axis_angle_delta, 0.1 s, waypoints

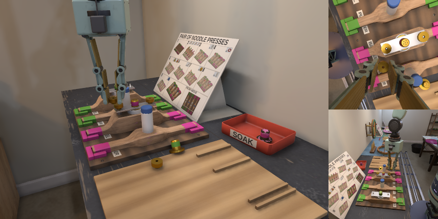R 527 -70 130, 0 3 -100, 90 -44 -1, 25. Camera 398 -697 329, 38 85 -37, 90 -42 -3

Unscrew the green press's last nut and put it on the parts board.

position: -0.7 -8.5 -2.0; rotation: -0.04 0.02 -1.00 34.9; gripper: 1.6
